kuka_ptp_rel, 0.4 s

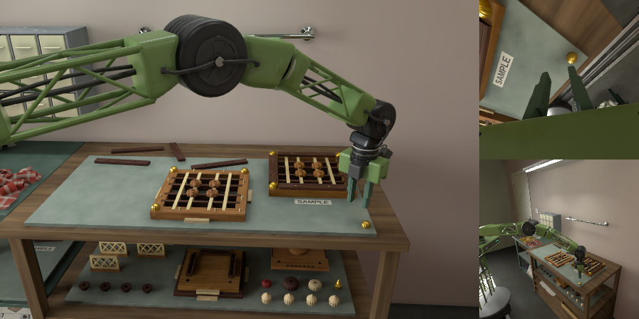R joints 16 78 41 0 61 -17, 1127 -297 69, 0 0 -100, 2 -100 0, 32. Torso joints 816. Base. Camera 274 -727 625, 63 65 -42, 71 -70 -1

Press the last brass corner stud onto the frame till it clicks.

PTP_REL {A1 1.25, A2 2.76, A3 -4.30, A4 0.03, A5 1.52, A6 -1.27}
